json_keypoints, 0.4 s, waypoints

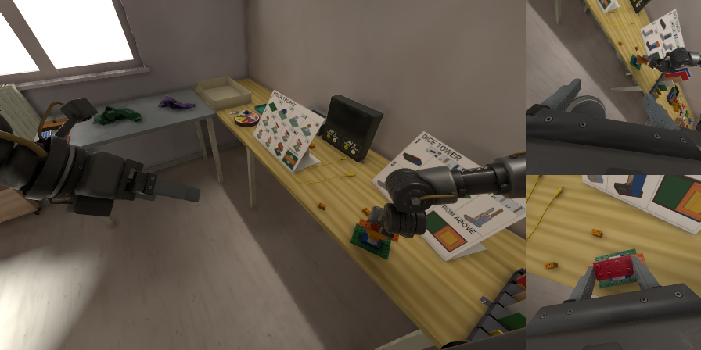R 447 -476 125, 43 -39 -82, -67 -74 0, 62. L 382 99 450, 30 -60 -74, -51 -76 41, 110. Base. Camera 132 -14 698, 73 -13 -67, -18 -98 0
{"right": {"points": [396.0, -428.5, 222.4, 474.6, -445.3, 124.4, 419.3, -506.0, 124.8]}, "left": {"points": [346.3, 170.9, 538.3, 349.2, 49.6, 475.9, 415.7, 148.1, 423.1]}, "base": [0.0, 0.0, 0.000]}

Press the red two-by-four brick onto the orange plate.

{"right": {"points": [394.1, -430.1, 216.0, 470.4, -449.7, 118.6, 422.2, -503.3, 118.2]}, "left": {"points": [346.2, 170.3, 538.3, 349.1, 49.0, 475.9, 415.6, 147.4, 423.1]}}
